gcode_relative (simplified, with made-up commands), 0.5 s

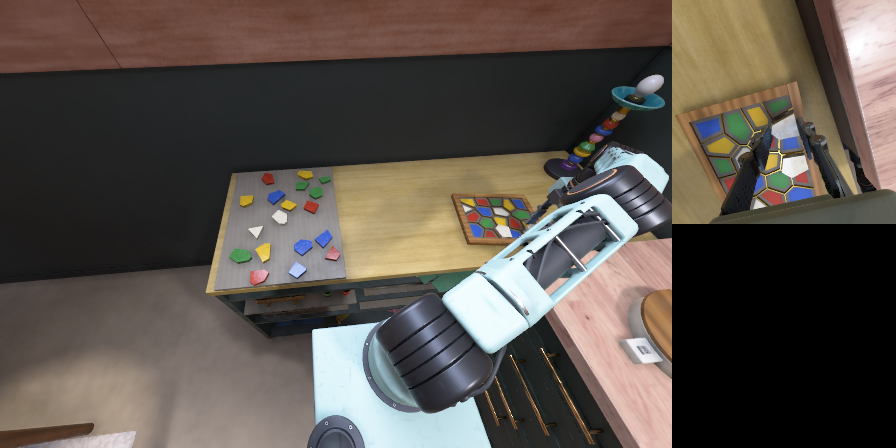R 384 -592 884, -1 0 -100, -99 13 1, 44. Base. Head -6 54. Camera -8 128 1540, 58 -6 -81, -10 -100 0

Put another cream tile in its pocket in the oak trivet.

G91 G1 X-0.2 Y-0.3 Z-16.4 A0.4 B-0.5 C0.0 S33.9
